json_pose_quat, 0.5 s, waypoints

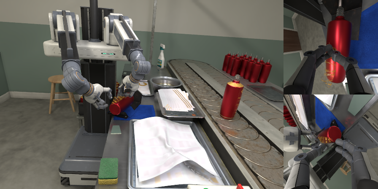R 486 160 137, -67 42 -61, 31 -59 -74, 24, tips 0 -22 145, 12 20 147, -12 20 147. L 349 235 115, -46 -37 -80, 32 78 -54, 0, tips 0 1 144, 12 -4 147, -12 -5 146. Camera 1325 284 529, -92 5 -38, 3 100 7
{"right": {"position": [0.486, 0.160, 0.137], "rotation": [0.343, -0.848, -0.295, 0.275], "gripper": 0.024, "thumb": [0.000, -0.022, 0.145], "index": [0.012, 0.020, 0.147], "middle": [-0.012, 0.020, 0.147]}, "left": {"position": [0.349, 0.235, 0.115], "rotation": [0.191, -0.225, -0.923, 0.247], "gripper": 0.000, "thumb": [0.000, 0.001, 0.144], "index": [0.012, -0.004, 0.147], "middle": [-0.012, -0.005, 0.146]}}

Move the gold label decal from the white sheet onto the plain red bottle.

{"right": {"position": [0.489, 0.160, 0.136], "rotation": [0.348, -0.851, -0.251, 0.304], "gripper": 0.025, "thumb": [0.000, -0.022, 0.146], "middle": [-0.012, 0.019, 0.147]}, "left": {"position": [0.349, 0.235, 0.113], "thumb": [0.000, -0.003, 0.142], "index": [0.012, 0.003, 0.144], "middle": [-0.012, 0.000, 0.145]}}
